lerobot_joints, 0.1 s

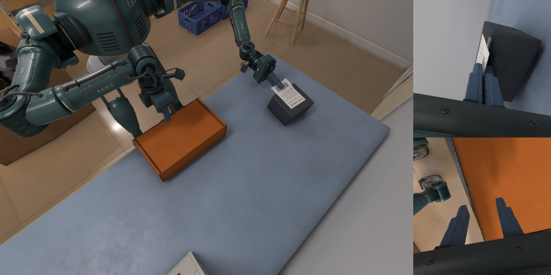R joints 96 29 -85 107 94 -95 -9, 418 -69 915, 6 1 -100, 100 -4 6, 40. L joints 35 73 -57 107 -31 -25 16, 580 359 865, 98 -12 -14, -14 2 -99, 3. Torso joints 283. Base. Camera 815 -220 1476, -36 31 -88, 66 75 -1
{"right_j1.pos": 96.2, "right_j2.pos": 28.7, "right_j3.pos": -85.3, "right_j4.pos": 107.2, "right_j5.pos": 94.4, "right_j6.pos": -94.5, "right_j7.pos": -9.0, "right_grip.pos": 37, "left_j1.pos": 35.2, "left_j2.pos": 72.9, "left_j3.pos": -56.6, "left_j4.pos": 106.9, "left_j5.pos": -31.1, "left_j6.pos": -25.3, "left_j7.pos": 16.3, "left_grip.pos": 3, "t1.pos": 283.0, "forward.pos": 0.0, "left.pos": 0.0, "turn_left.pos": 0.0}

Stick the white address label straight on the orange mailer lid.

{"right_j1.pos": 96.2, "right_j2.pos": 28.6, "right_j3.pos": -85.3, "right_j4.pos": 107.0, "right_j5.pos": 94.3, "right_j6.pos": -94.5, "right_j7.pos": -9.2, "right_grip.pos": 37, "left_j1.pos": 35.7, "left_j2.pos": 70.7, "left_j3.pos": -56.9, "left_j4.pos": 104.4, "left_j5.pos": -31.3, "left_j6.pos": -24.7, "left_j7.pos": 15.4, "left_grip.pos": 0, "t1.pos": 283.0, "forward.pos": 0.0, "left.pos": 0.0, "turn_left.pos": 0.0}
